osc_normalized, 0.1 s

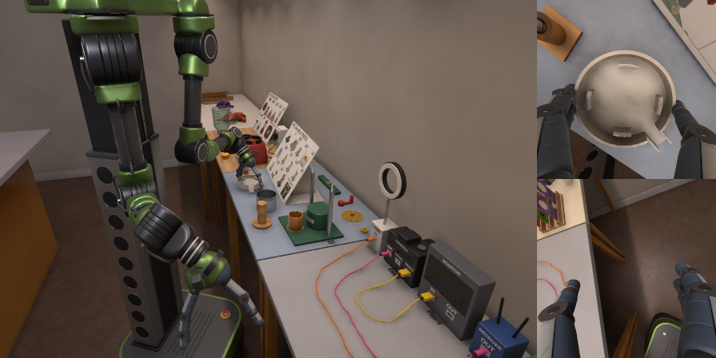R 460 -519 200, 36 -36 -86, -89 -42 -19, 126, tips 0 -75 146, 12 74 147, -12 74 147. L 182 471 33, 7 16 -99, 92 -39 0, 126, tips 0 71 146, 12 -73 147, -12 -72 146. Base. Camera 679 -938 745, -25 87 -43, 96 27 0

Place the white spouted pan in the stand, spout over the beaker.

[0.001, 0.002, 0.001, 0.000, 0.000, 0.000, -1.00, 0.000, 0.000, 0.000, 0.000, 0.000, 0.000, 0.000, 0.000, 0.000, 0.012, -0.007, 0.121, 0.000, 0.000, 0.000, -0.77, 0.000, 0.000, 0.000, 0.000, 0.000, 0.000, 0.000, 0.000, 0.000, 0.000, 0.000, 0.000]
